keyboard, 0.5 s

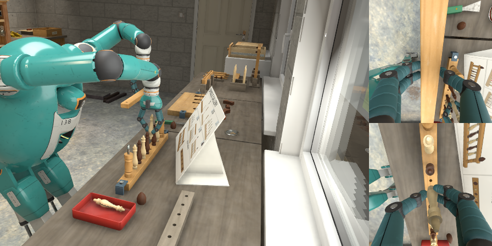R -113 475 1198, 0 100 0, 97 0 -23, 11, tips 0 -14 144, 12 13 145, -12 15 146. L -175 387 1440, 1 100 1, 97 -1 -23, 30, tips 0 23 145, 12 -24 146, -12 -24 146. Base. Camera 594, 2 35 94, 100 -6 0

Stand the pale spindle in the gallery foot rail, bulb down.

R> f4 x11 L> x15
